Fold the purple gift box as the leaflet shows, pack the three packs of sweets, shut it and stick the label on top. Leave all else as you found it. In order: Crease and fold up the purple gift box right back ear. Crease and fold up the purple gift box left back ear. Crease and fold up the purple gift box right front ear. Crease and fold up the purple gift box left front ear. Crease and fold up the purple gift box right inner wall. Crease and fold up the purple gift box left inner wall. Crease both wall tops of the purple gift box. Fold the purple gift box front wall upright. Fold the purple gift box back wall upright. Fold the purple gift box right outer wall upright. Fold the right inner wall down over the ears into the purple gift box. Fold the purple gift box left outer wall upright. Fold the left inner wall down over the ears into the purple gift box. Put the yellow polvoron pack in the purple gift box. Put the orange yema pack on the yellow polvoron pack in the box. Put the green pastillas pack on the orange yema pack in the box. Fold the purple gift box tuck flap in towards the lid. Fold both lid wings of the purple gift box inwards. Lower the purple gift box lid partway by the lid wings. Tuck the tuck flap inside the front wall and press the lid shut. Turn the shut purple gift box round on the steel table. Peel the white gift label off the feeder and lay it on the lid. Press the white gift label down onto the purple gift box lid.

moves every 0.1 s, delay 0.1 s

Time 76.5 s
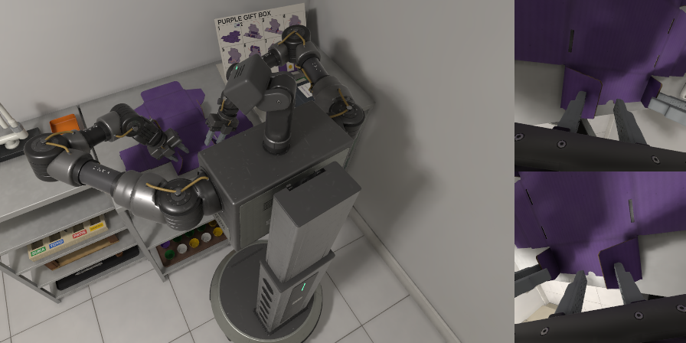C555 R462763463460589478578546543042e538686514 L434762448540589523578454542042e368686386

R510473509504500493515 L486472496496500507515
R518481526505500491500e508469498 L469481500495500509500e503473501
R527496546505499489517e518479502 L448496505494500511517e502481499
R532510559505500488500e521490504 L435509509494500512500e502490501
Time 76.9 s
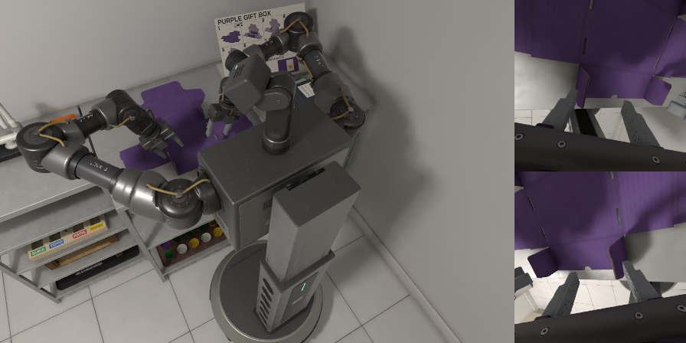C555 R467753469469594484582535545065e538673513 L426753446531594517582465545065e369676386

R530518560506500488517 L434518511494500512517e503497506
R527527556507500488500 L438528511494500512500e505503513
R524533551506500489509 L444534509494500512509
R520533541505500490500 L454533507495500510500
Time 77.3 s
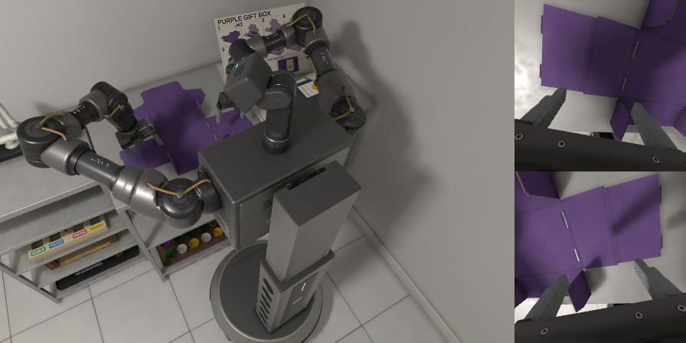C555 R479759493485598491586517547096e545671514 L400759450516598509586482547096e370673388

R514526531504500493500 L466527506496500508500
R507515517503500496500 L481516504498500505500
R503506506
hold
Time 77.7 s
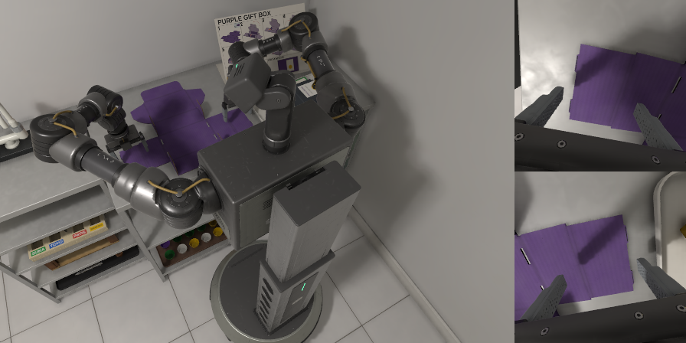C555 R484770506495600496587506548104e543676515 L385770452505600502587494548104e372678394

hold
hold
hold
hold
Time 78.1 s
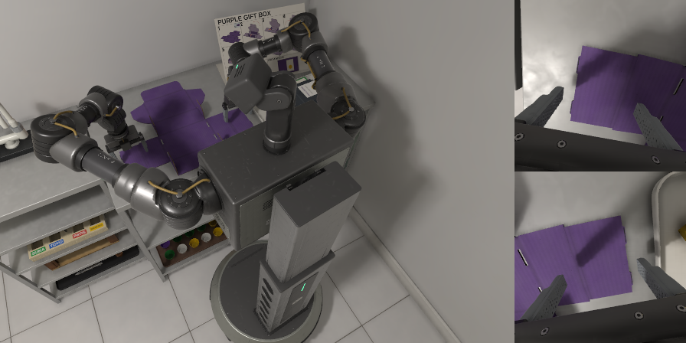C555 R485770506495600497588505548104e543676515 L385770452505600503587495548104e372678394

L500501501
hold
hold
hold
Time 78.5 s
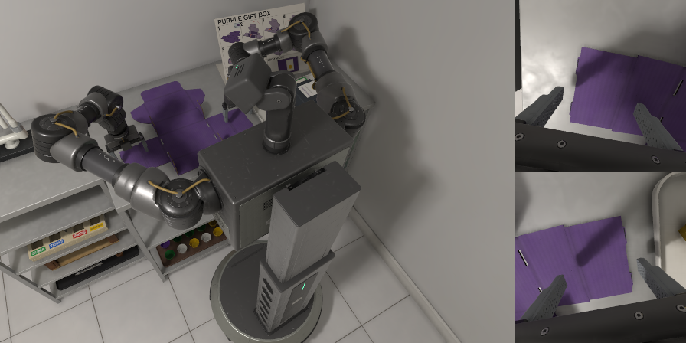C555 R485770506495600497588505548104e543676515 L385770452505600503587495548104e372678394

R499508501 L502508501499500501500
R499515502 L504516501499500502500
R498517501 L505518502499500503500
R497514499 L504515503499500503500
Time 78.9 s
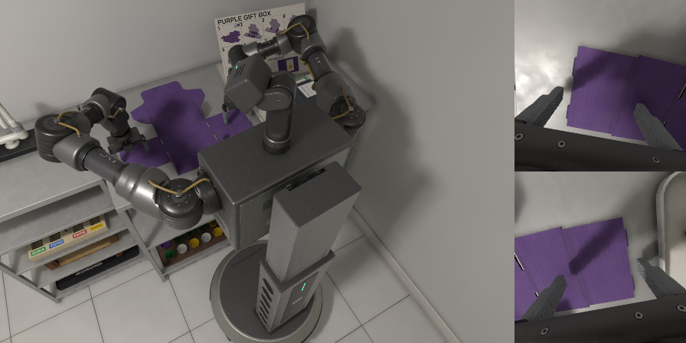C555 R484774507496600497588505548104e542678515 L386774452503600502588497548104e373680396

R495507497 L503510502
R494503496 L503506500
R493503496 L502507500
R494502497500500500500
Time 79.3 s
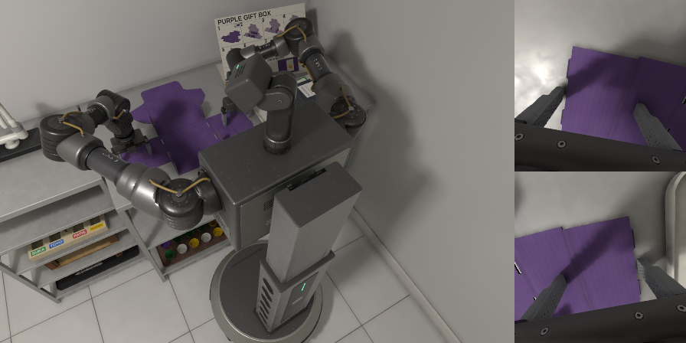C555 R483776506496600498587504548104e540680514 L387776453501600502587498548103e374682398

R495499498501500497500
R495495498502500495500
R494487498500500499500
R492479496497500507500
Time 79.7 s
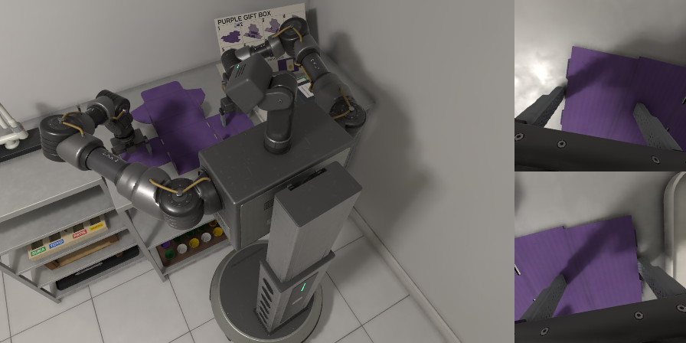C555 R483775506502600501588497548105e535679513 L387777453502600502587497548103e374682398

R489473495494500512500
R486470493493499513500e524486504
R480471491493499512500
R474473488494500512500
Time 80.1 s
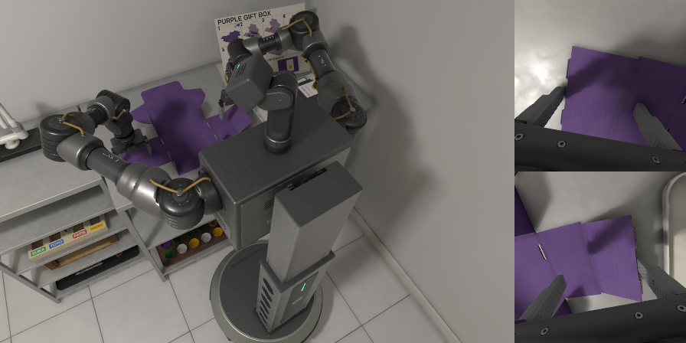C555 R480764504490599494587512548105e543675514 L387776453502600502587498548103e374682398

R469479485495500511500
R464487482496499508500
R461499481498499503500
R461510481500499498500
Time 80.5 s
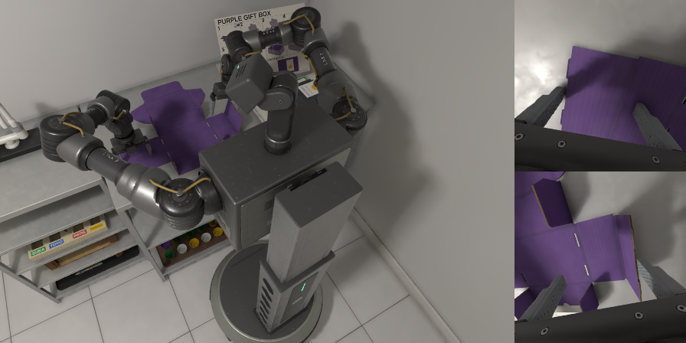C555 R470755498481598490586522547104e543671514 L387776453502600502587498549103e374682398

R464523483503499493500
R468532485506500489500
R477539490507500487500 L501506501
R482540493507500487500
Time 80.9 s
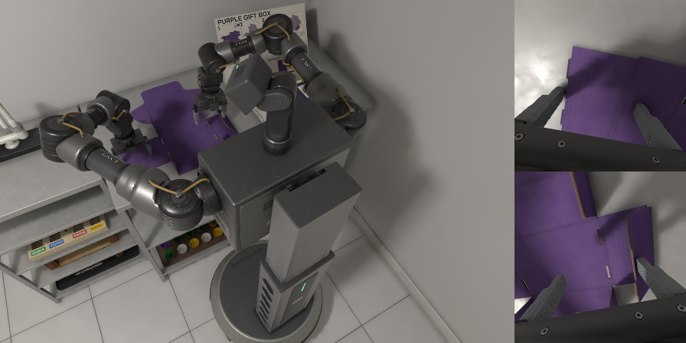C555 R456763491494600497587507548104e520672505 L387777453502600502587498549103e374682398

R489533496506500488500 L502504501500501499500
R494527497506500490500 L504502502501501498500
R497516499504500494500 L504502503501500498500
L505501503
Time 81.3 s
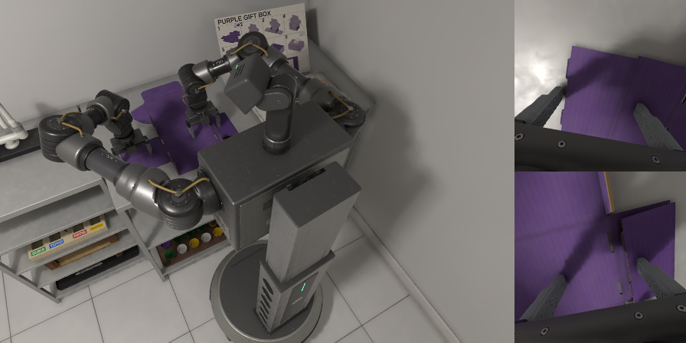C555 R452775489510599506587488548103e501680492 L388776453503600502588497548104e374682398

L504499503498500503500
L502496502497500506500
R500506500 L503487503499501501500
L505479504503501493500
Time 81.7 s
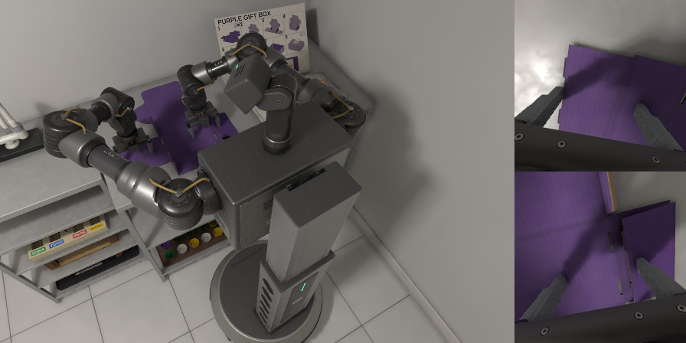C555 R452775489510599506587489548103e500680491 L388775453498600499587502549105e375681401

L508473505506500489500
L512471507507500488500
L518472510506500487500
L522473513506501488500
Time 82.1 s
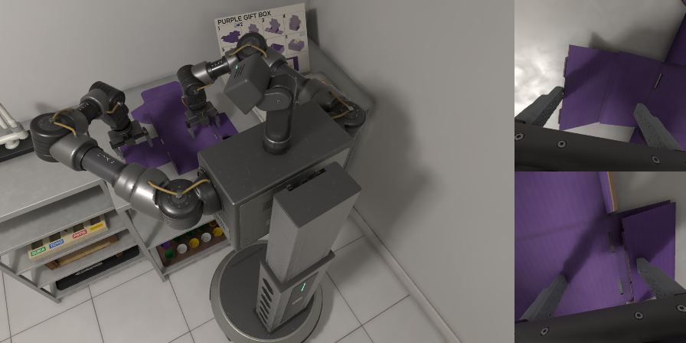C555 R452775489510599506587489548103e500680491 L391764455510599506587488548105e372677395

L528478516505501490500
L533486519504501491500e503497505
R499506500 L536495520505501490500e504503508
R500506500 L536503520506501488500
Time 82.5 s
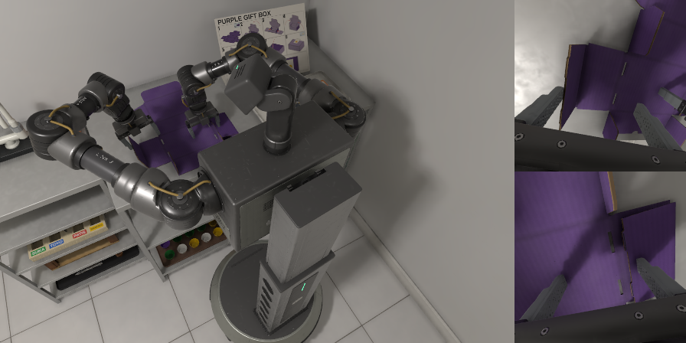C555 R452775489510599506587489548103e500680491 L401755460521597512585476547104e373673394

L533514519505500489500
R499506500 L528523516504500491500
L521530512
L517526510
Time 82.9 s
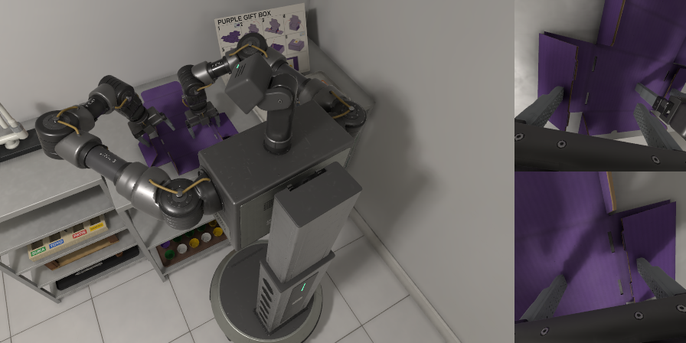C555 R452775489509599506587489548103e500680491 L414760467531594517582465545104e374678398

L510521506
L505516504
hold
L500504501
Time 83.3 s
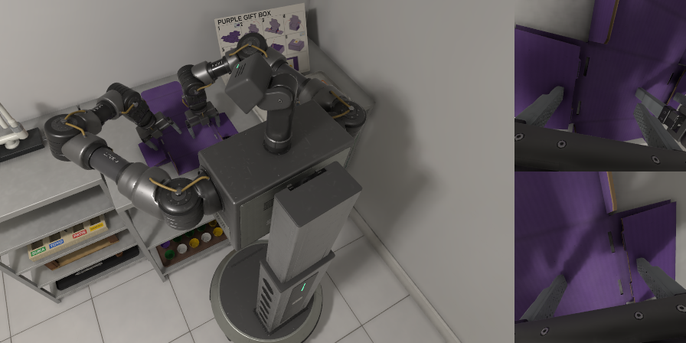C555 R452775489509599506587489548103e500680491 L418767469532593518581463545104e375685401

hold
hold
R502490502497500504500 L497493500499500501500
R506474504494500510500 L493484498498500504500
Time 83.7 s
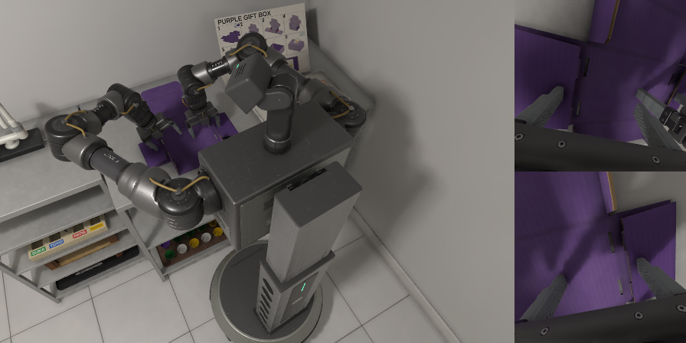C555 R452774489509599505587490548103e500680491 L418767469532593518581463545104e375685401

R515463509494500512500e548474532 L487477494496500508500
R524463511495500510500e551474529 L482476490494500513500
R532473515496500507500 L474485485492500515500
R535488517497500505500 L468498483492500515500
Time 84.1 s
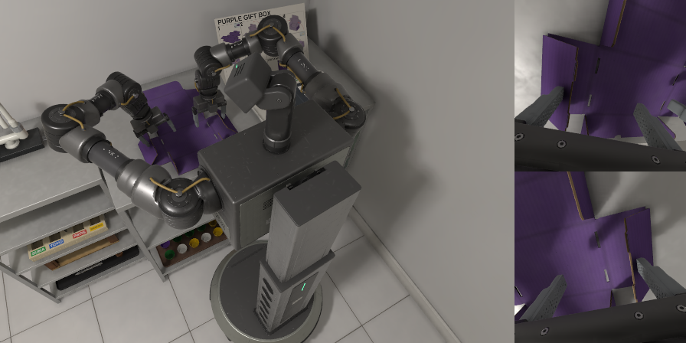C555 R459761492495600497587506548104e516672503 L412759466520597512585477547104e377677402

R527514515499500500500 L473521487493500512500
R514535508501500496500 L483538492495500508500
R503541502502500496500 L493542497498500504500e505521511
R498535499 L499535500
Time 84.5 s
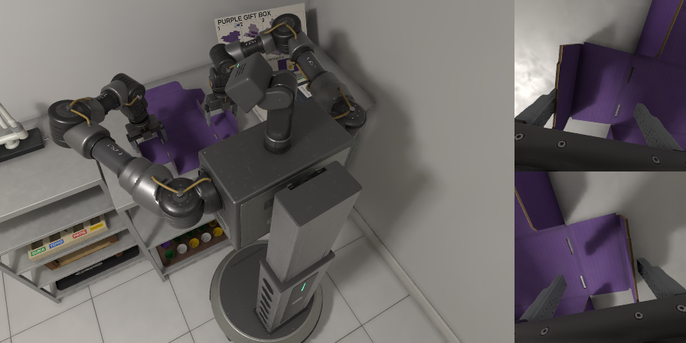C555 R468768498495600497587506548104e528674509 L403768461505600503587494548104e379677405

R496521497 L504521501500500501500
R497510497 L507510502
R495503498 L507502503
R495500497 L506500503
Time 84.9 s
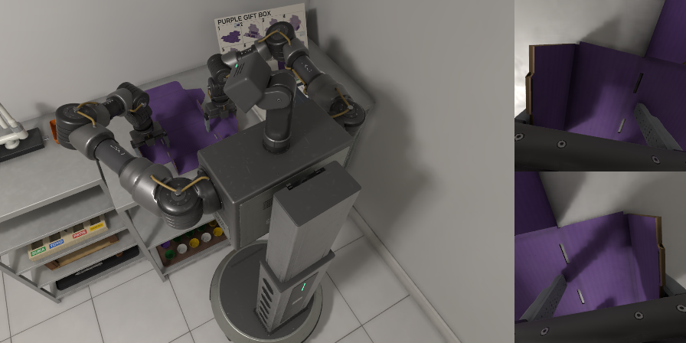C555 R467776497496600498587505548104e524681508 L404776462504600502587495548104e380682408

R495494497 L503494502
R495487497 L504487502
R494480496 L506480503
R492477495 L509477504
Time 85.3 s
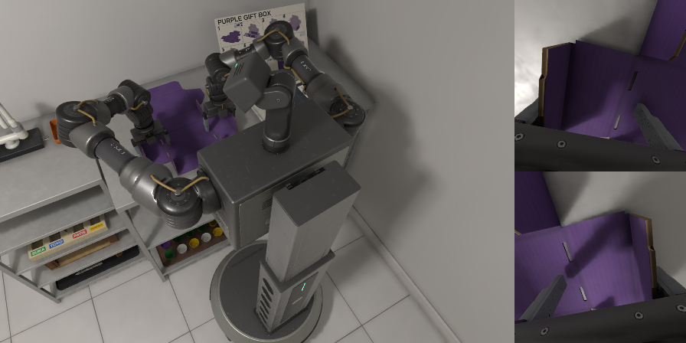C555 R466773497497600498588504548105e523680508 L405773463503600502587496549105e381681409

R489476494 L512476506
R486477493 L514477507501501498500
R484478492498500504500 L515479509502501496500
R485481492497500506500 L515482508503500494500
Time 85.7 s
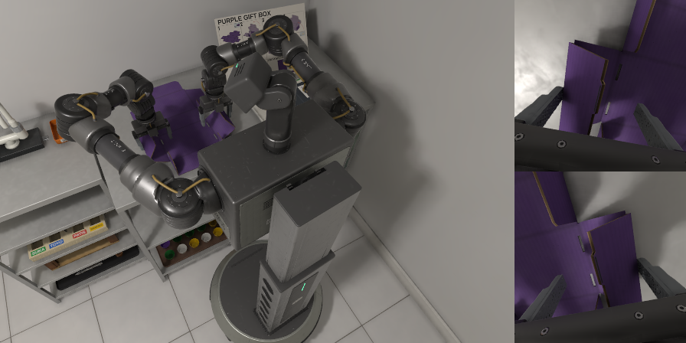C555 R462764495497600498588504548105e521674506 L408764464504600502587496548105e382675410

R489489494497500505500 L511489506503500495500
R494497497498499503500
hold
hold
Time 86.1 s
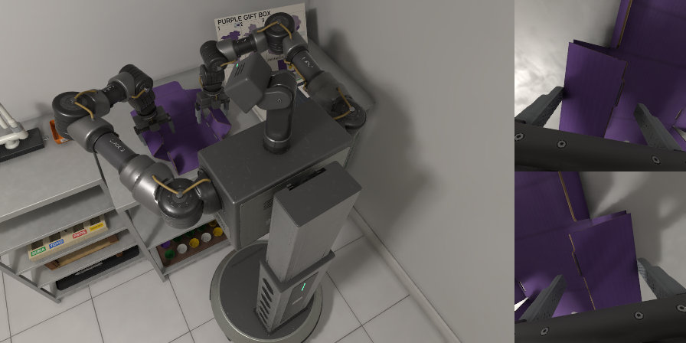C555 R460759493493600496587508548104e522671506 L411759466507600505587491548104e382673410

R505506502500500501500e506501503 L494507497
R512511506500500500500e512502506 L487511494500500500500
R516510509 L483511491
R515501508 L485500492
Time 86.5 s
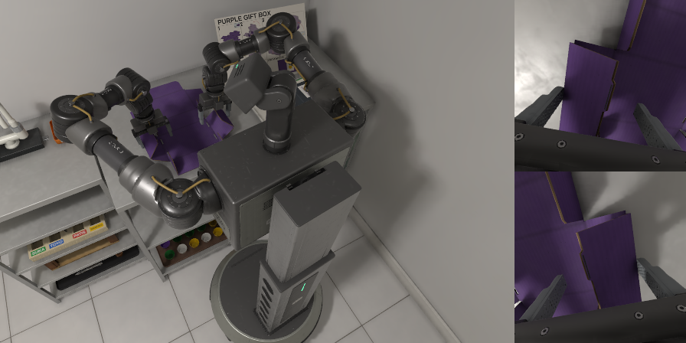C555 R462762495493600496587508548104e523672507 L408762464507600504587492548104e381674408

R510478504 L492474495e499475491
R503456497501500500484 L502449501499500500500e510455498
R502451483505500501500 L520448512495501500500e529450517
R504461469508500501461e497459485 L535465522491501500500e546465539
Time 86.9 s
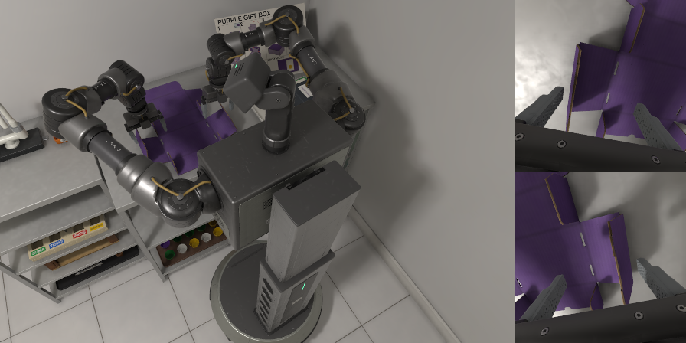C555 R465752495492600497587508548104e528666508 L406750464507600503587492548104e381666405

R508480458512501501500e487465482 L543494531488500501500e557490554
R510498453514501502460e475476478 L541520534488500501500
R509514451515500503474e463486473 L530545529491500500500
R509524456515500503481e453491467 L518556522494500499500
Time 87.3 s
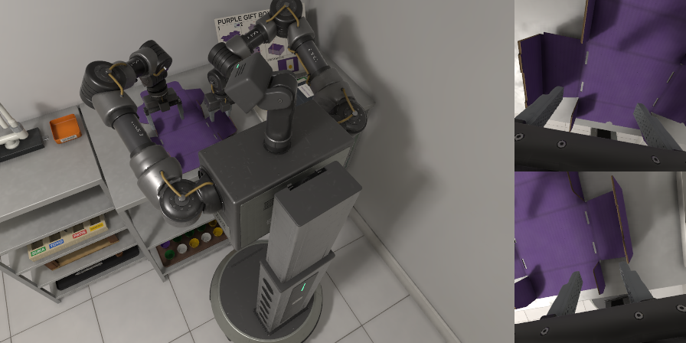C555 R469745478489598515587503548048e524653501 L422750476507599488587500548104e401660424

R507528468512501503500e455503470 L509552514497500499500
R504527481508501504500e466512480 L505541510
R502518493504500502500 L502523506500500500500
L502509503
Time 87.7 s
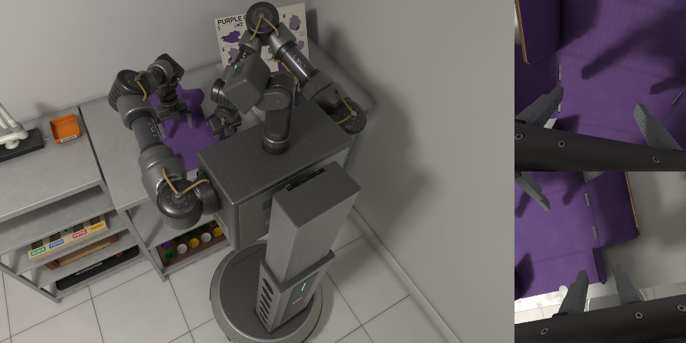C555 R472756467484594530588500548036e507653489 L426769482509598483587501548104e413675436

hold
hold
L499500499
hold
